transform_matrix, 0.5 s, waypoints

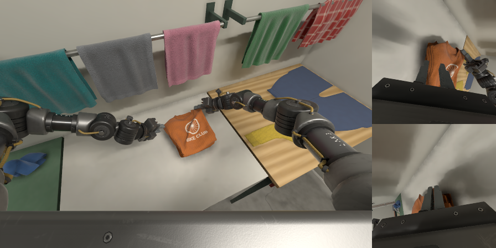R 702 -63 914, 32 74 -59, 21 -67 -72, 4. L 529 130 953, 55 -44 -71, 31 -68 67, 26. Base. Head 0 54. Camera 123 0 1560, 58 0 -81, 0 -100 0
right matrix: 0.925 0.210 0.316 0.702 -0.102 -0.666 0.739 -0.063 0.366 -0.716 -0.595 0.914; gripper: 0.004
left matrix: 0.772 0.314 0.552 0.529 0.590 -0.676 -0.441 0.130 0.235 0.667 -0.707 0.953; gripper: 0.026
base: 0.000 0.000 0.000
head: 0.000 0.950

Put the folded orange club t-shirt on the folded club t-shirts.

right matrix: 0.925 0.210 0.316 0.704 -0.102 -0.665 0.740 -0.068 0.365 -0.716 -0.594 0.910; gripper: 0.000
left matrix: 0.830 0.393 0.395 0.571 0.496 -0.845 -0.202 0.098 0.255 0.363 -0.896 0.958; gripper: 0.029
